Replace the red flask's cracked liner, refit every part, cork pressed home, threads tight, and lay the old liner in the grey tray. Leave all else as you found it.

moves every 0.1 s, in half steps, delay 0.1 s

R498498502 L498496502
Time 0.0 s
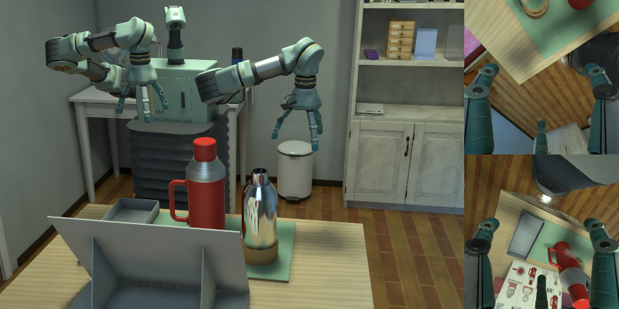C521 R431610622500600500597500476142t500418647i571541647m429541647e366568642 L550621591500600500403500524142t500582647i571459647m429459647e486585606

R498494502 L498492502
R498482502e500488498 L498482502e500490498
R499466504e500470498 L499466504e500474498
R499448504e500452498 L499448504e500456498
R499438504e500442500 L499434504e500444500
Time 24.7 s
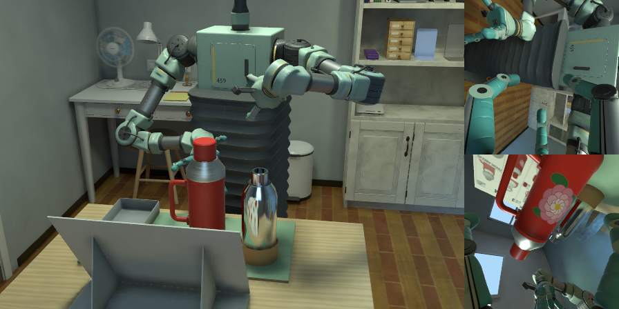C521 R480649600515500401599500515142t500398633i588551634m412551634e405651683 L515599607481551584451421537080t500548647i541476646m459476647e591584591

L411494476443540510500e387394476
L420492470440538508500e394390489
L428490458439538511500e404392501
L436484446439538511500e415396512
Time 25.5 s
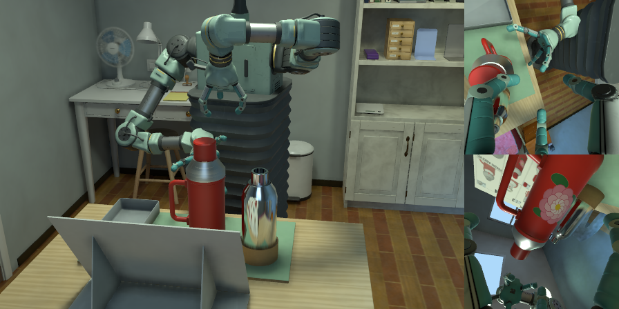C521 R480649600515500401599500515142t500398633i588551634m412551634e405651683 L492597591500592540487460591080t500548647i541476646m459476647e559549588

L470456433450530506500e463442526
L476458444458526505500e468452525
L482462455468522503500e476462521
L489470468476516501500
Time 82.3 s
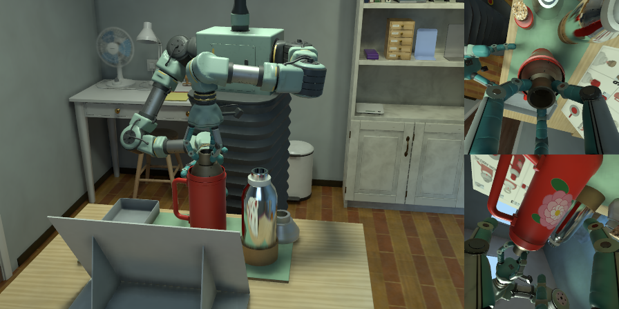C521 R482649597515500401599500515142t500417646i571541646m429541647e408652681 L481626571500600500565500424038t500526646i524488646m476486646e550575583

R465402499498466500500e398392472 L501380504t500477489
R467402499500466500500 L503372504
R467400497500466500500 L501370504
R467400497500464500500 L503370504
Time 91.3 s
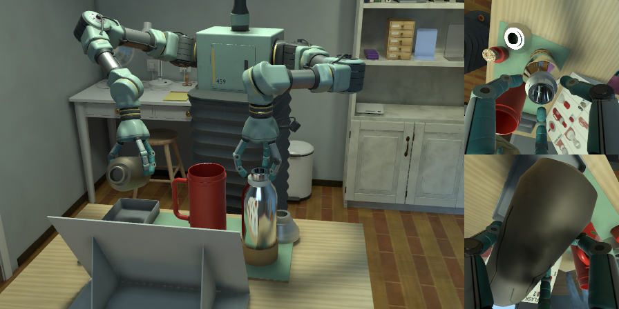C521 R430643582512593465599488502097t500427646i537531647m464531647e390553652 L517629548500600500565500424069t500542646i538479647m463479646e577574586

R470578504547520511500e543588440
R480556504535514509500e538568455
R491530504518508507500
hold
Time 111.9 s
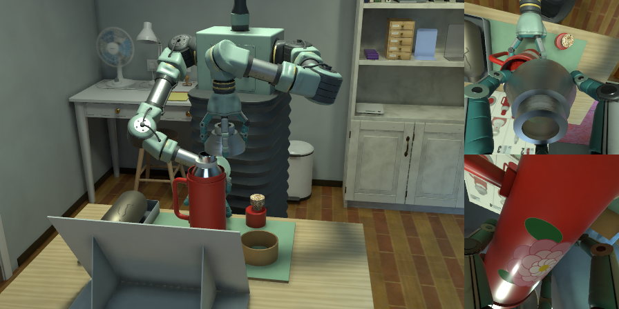C521 R486664573502500400600500502107t500419644i537535647m461535648e423633645 L491619572500600501582499557103t500559647i552470647m448470647e560581583

L441496500498462500500
L472498502
Rm522464492 L490498502
hold
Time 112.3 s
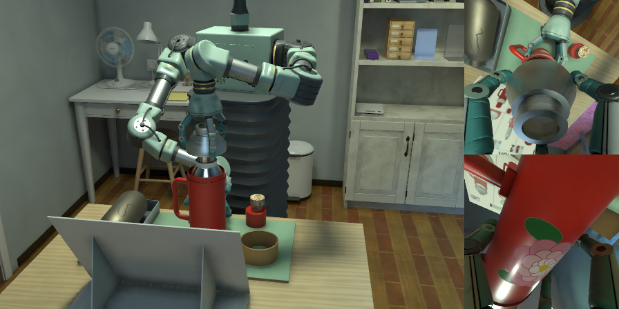C521 R486664573502500400600500502107t500419644i537535647m461535649e423633645 L481619572501600500568499573103t500559647i552470647m448470647e547581584

hold
Rt500550503i474462488m521464492
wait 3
L501498504500498500500
Ri475462488m520464492
hold
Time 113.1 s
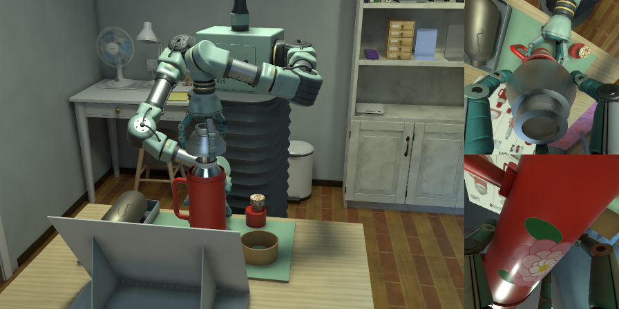C521 R486664573502500400600500502107t500419644i537535647m461535649e423633645 L481620572500600500568500573103t500559647i552470647m448470647e547581584

hold
L500498502
Rm519463492 L500504500
L500522498
L500540498
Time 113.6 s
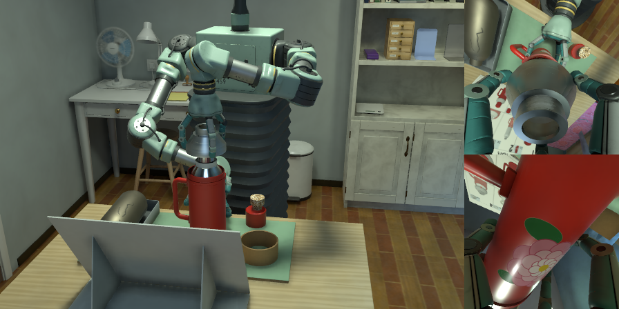C521 R486664573502500400600500502107t500419644i537535647m461535649e423633645 L481620572500600500568500573103t500559647i552470647m448470647e547582584

L500558500
L500564502
Rt501551502i476461488m518463492 L501558504
L501544504
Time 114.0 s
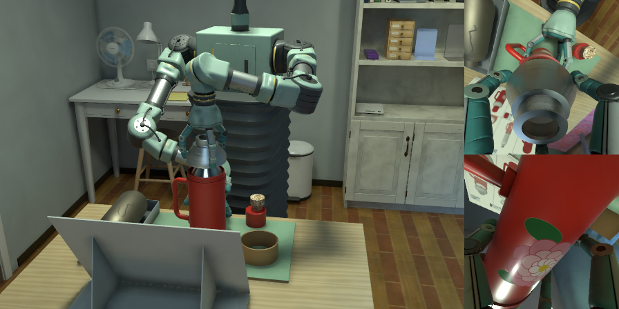C521 R486664573502500400600500502107t500419644i537535647m461535649e423633645 L481629571500600500568500573103t500559647i552470647m448470647e547588584

L499528504
L499518504
hold
hold
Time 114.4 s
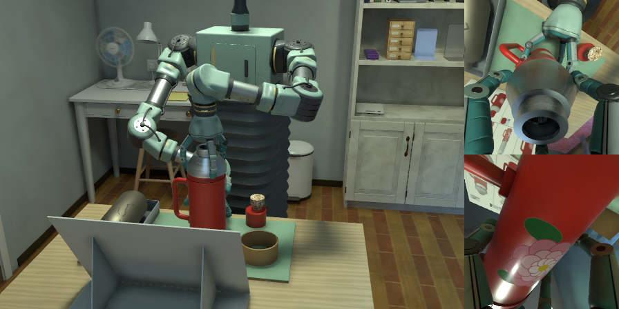C521 R486664573502500400600500502107t500419644i537535647m461534649e423633645 L481635571500600500568500573103t500559647i552470647m448470647e548592584

Ri477461488m517463492
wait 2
L501504504
L501500504
Rt501553503i478461489m516463493 L498494502
L498492502
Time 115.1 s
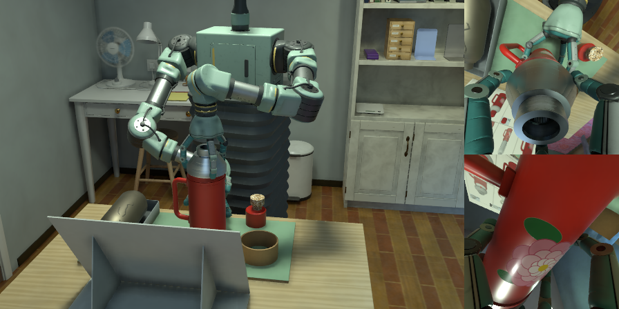C521 R486664573502500400600500502107t500418644i537534647m461534649e423633645 L481635571499600500568501573103t500559647i552470647m448470647e548593584

L496496503
L497504505
L499508504
Rm515463493 L499508504
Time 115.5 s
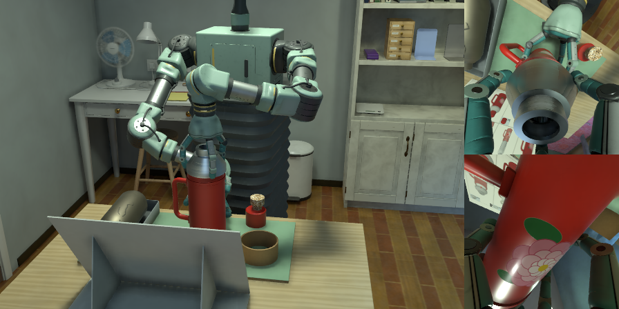C521 R486664573502500400600500502107t500418644i537535647m461534649e423633645 L481634571500600500568500573103t500559647i552471647m448470647e548592584

L500506502
hold
Ri479460489m514463493 L501498504
hold
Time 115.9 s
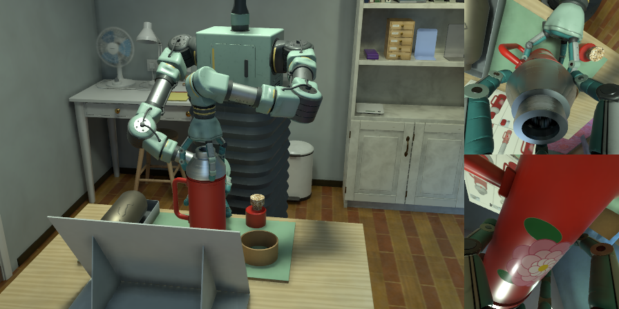C521 R486664573502500400600500502107t500418644i537535647m461534649e423633645 L480636571500600500568500573103t500559647i553470647m448470647e547593585

hold
L501498504
L501500504500506500500
Rt501554502 L501500504500540500500
L500500502500578500500
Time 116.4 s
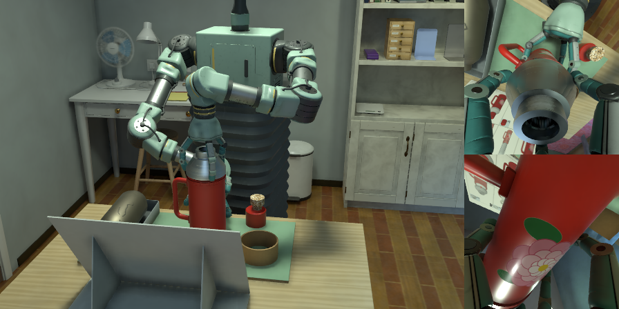C521 R486664573502500400600500502107t500418644i537534647m461534649e423633645 L480636571500600500569500572103t500559647i552470647m448470647e548593585

L500500502500616500500
L500500502500636500500
L500500502500646500500
L500500502500648500500i453530486m548527486e502474498
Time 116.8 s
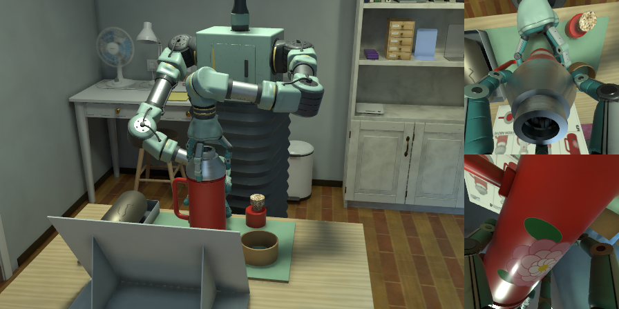C521 R486664573502500400600500502107t500418644i537534647m461534649e423633645 L480636571500600500599500516103t500559647i552470647m448470647e549589584

L500500502500648500500
L501500504500648500500
L501500504500650500500
L501500504500650500500
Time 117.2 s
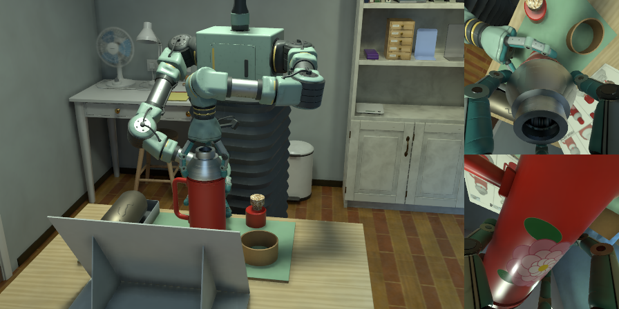C521 R486664573502500400600500502107t500418644i537534647m461534649e423633645 L480636571500600500583500444103t500559647i552470647m448470647e549584583

L501500504500650500500
L501500504500648500500
L501500504500648500500
L501500504500650500500
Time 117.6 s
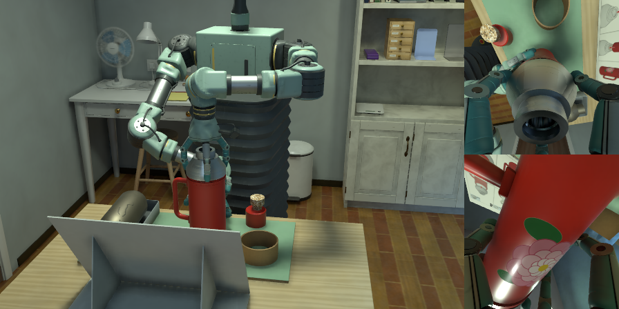C521 R486664573502500400600500502107t500418644i537535647m461534649e423633645 L480636571500600500500500400103t500559647i552471647m448471647e550578583

L501500504500650500500
L501500504500650500500
Rt501555502i479461488 L501500504500648500500
L501500504500650500500
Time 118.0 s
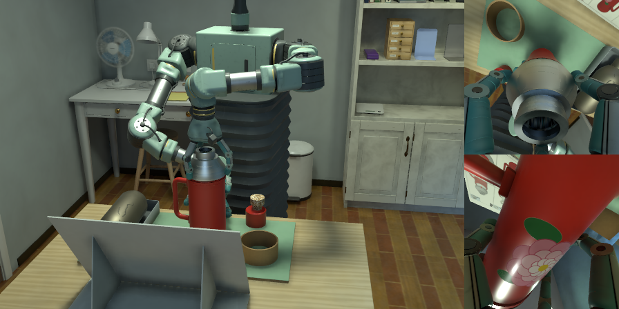C521 R486664573502500400600500502107t500418644i537535647m461534649e423633645 L480637571500600500424500436103t500560646i552471647m448471647e549572584

L501500504500650500500e494490501
L501500504500650500500
L503500504500650500500
L503500504500650500500
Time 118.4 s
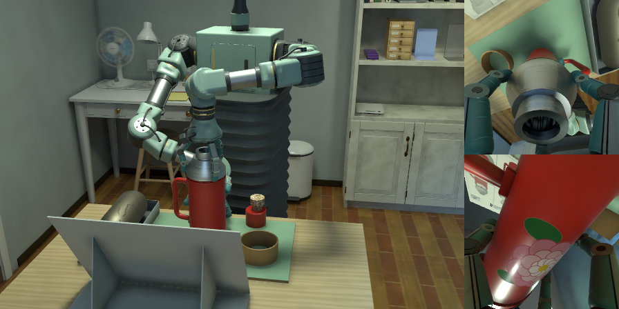C521 R486664573502500400600500502107t500419644i537535647m460534649e423633645 L480637571500600500401500517103t500560646i553471647m448471647e549569584

L503500504500650500500
L501500504500648500500
L501500504500648500500i452528486m546525487
L501500504500650500500
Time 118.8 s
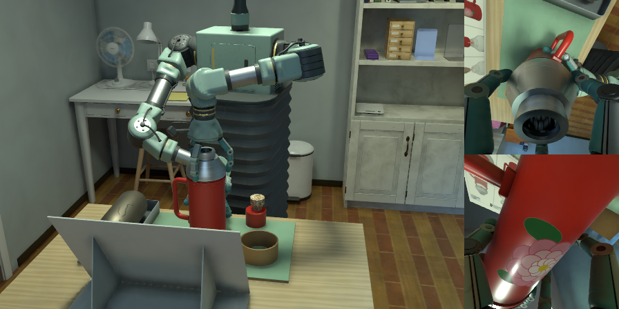C521 R486664573502500400600500502107t500419644i537535647m460534649e424633645 L480637571500600500449500586103t500560646i553472647m449471647e549565584

L501500504500650500500
L501500504500648500500
L501500504500640500500
L501500504500624500500
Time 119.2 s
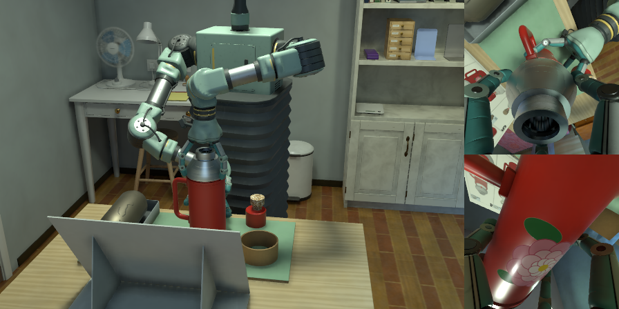C521 R486664573502500400600500502107t500419644i537535647m460534649e424633645 L480637571500600500522500598103t500559646i553471647m449470647e548562585

L501500504500586498500
Lm546527487
hold
hold
